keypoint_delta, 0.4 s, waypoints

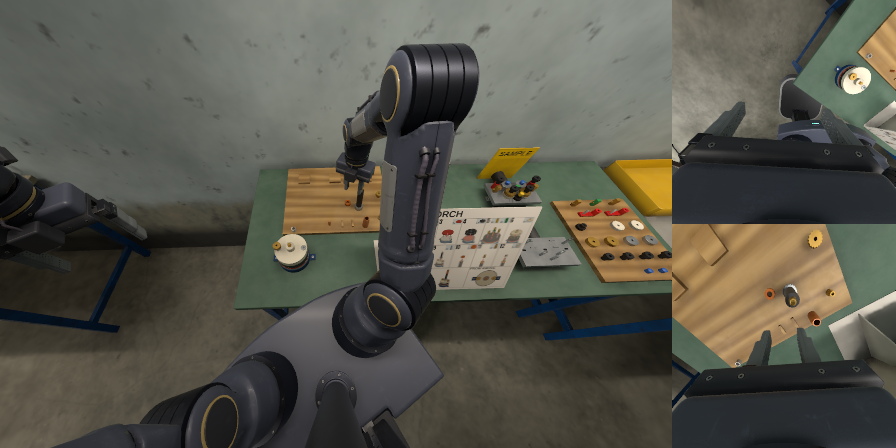R 59 592 498, 0 100 0, 90 0 -43, 37. L -408 356 165, 0 100 0, 85 0 52, 110. Base. Head -32 59. Camera 765, 0 86 51, 100 0 0

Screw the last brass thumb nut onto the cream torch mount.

R595495569495500477506500525 L500500500 B500500500 E500500
